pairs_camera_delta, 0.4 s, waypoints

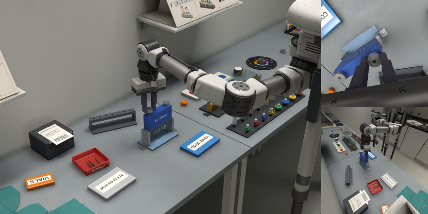R -41 3 1723, 0 86 51, -90 23 -38, 24. Base. Camera 1038, 0 -86 -51

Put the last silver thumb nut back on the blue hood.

position x=+0 y=+9 z=+5 rotation rx=+0.0 ry=-0.1 rz=+0.0 grip=-8 | base forward=-1 left=+0 turn_left=+0.0
